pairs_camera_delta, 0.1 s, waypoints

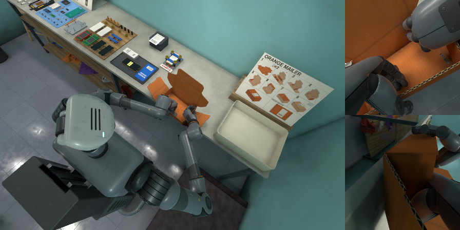R 140 -21 1071, 52 -36 78, -76 -61 23, 0, tips 15 41 122, 24 55 124, 6 56 124, -13 56 120. L -14 -20 1074, -19 55 81, -56 62 -55, 30, tips 17 -22 123, 25 -67 124, 6 -70 124, -15 -72 121. Base. Camera 1775, 10 -44 -89

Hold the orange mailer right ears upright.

R: position x=-2 y=+11 z=+14 rotation rx=+0.1 ry=+0.4 rz=-0.2 thumb thumb_x=+3 thumb_y=+15 thumb_z=-6 index index_x=-1 index_y=-9 index_z=-3 middle middle_x=+0 middle_y=-3 middle_z=-1 ring ring_x=+0 ring_y=-2 ring_z=-1 | L: position x=+0 y=+1 z=+5 rotation rx=-0.5 ry=-0.7 rz=+0.1 grip=+7 thumb thumb_x=+0 thumb_y=+0 thumb_z=+0 index index_x=+1 index_y=-9 index_z=+1 middle middle_x=+0 middle_y=-2 middle_z=+1 ring ring_x=+0 ring_y=+0 ring_z=+0 | base forward=+0 left=+0 turn_left=+0.0
